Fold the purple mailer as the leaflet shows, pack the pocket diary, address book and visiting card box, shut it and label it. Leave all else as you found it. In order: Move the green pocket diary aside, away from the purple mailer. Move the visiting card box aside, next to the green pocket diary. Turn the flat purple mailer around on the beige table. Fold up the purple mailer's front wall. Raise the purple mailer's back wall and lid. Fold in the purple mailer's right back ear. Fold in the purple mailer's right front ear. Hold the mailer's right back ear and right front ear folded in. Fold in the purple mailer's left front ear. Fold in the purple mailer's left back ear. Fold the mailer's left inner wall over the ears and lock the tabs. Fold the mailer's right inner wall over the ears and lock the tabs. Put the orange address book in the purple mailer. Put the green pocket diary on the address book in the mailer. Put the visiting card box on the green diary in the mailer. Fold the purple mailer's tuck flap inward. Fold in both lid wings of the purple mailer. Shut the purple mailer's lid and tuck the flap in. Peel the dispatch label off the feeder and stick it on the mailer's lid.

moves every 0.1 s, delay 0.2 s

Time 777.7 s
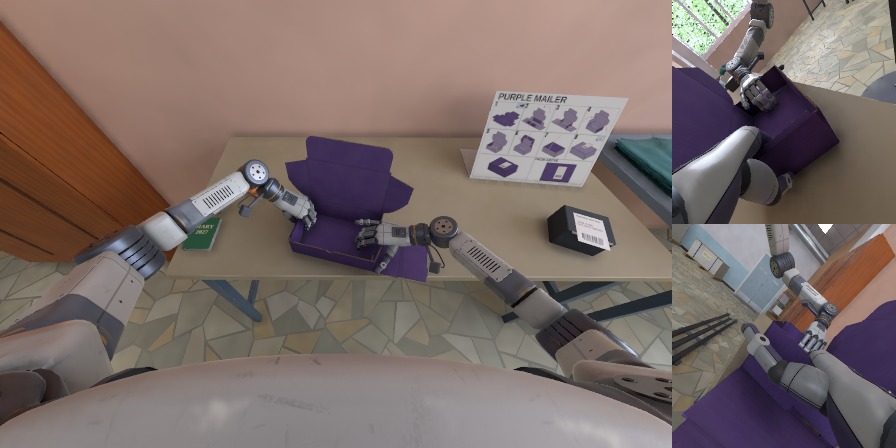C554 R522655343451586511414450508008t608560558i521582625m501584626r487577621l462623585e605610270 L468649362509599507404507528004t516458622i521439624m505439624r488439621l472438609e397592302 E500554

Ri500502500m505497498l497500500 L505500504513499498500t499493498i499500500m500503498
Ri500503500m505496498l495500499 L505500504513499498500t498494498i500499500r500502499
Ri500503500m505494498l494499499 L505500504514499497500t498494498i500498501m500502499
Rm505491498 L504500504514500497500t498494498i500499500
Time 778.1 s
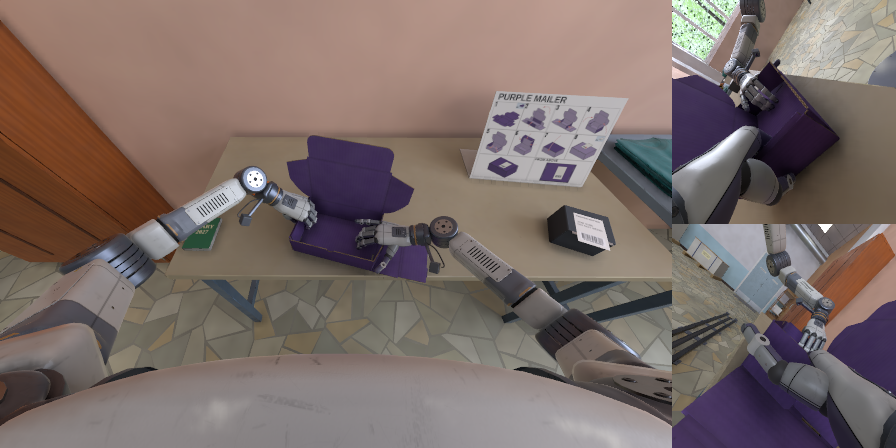C554 R522655343451587511414450508010t608560559i521584625m504584625r487577621l459623585e605610270 L469649363511596524404504528006t516461623i521439624m505440623r488440621l473439609e393594298 E500554

Ri500499500m503489499l499500500 L504500503514500497500m500501499
Ri500497500m502490501l504500501 L503500503513500497500i500502500m500502499l500499500e490502489
L503500503513500497500i500501500r500501499
L502499503513500496500
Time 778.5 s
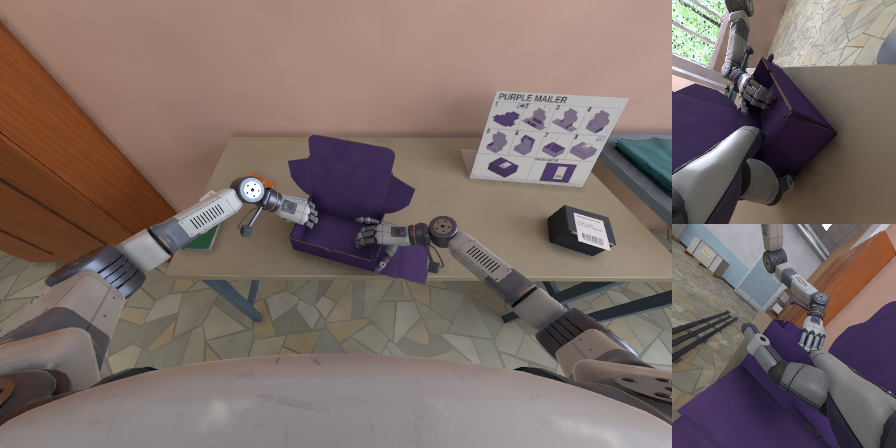C554 R522655343452587512413451509009t608560559i521584625m507583624r487577621l457623584e605610270 L469649364514590541404503528007t516461623i521439624m505440623r488440621l473439609e389595293 E500554

Rm495498502l503501500 L502498502513500496500
Ri500498500m495496503l503499502 L502498502513500496500r499500500
Ri500497500m495493502 L502498502513500496500t499494498
Ri500496500m495493502l500499502 L502500502511500496500
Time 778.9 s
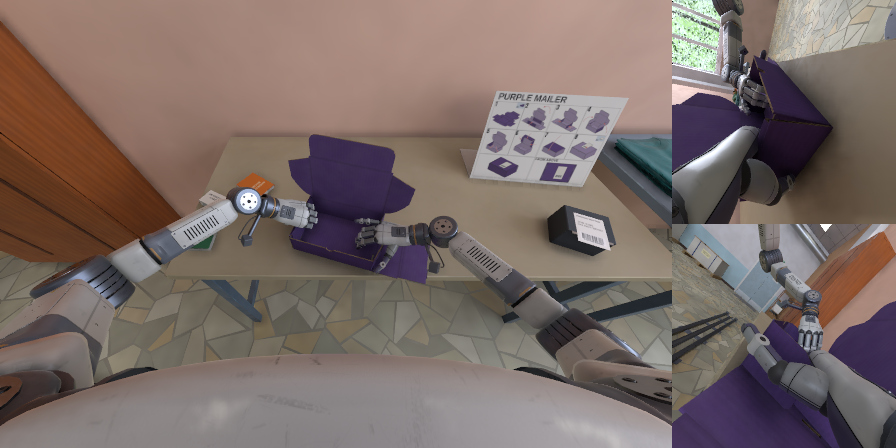C554 R522655343452587511413451508009t608560558i521584625m504584625r487577621l462623585e605610270 L470648365518581556404502529007t516462624i521439624m505440623r488440620l473438609e386597288 E500554

Rm497492502l498500500 L501504502508500497500m500502500r501501500
Rm499491502l496501498 L501510502504500498500
L501517501t498493498r500499501
Ri500501500m505497499l500501498 L501522501
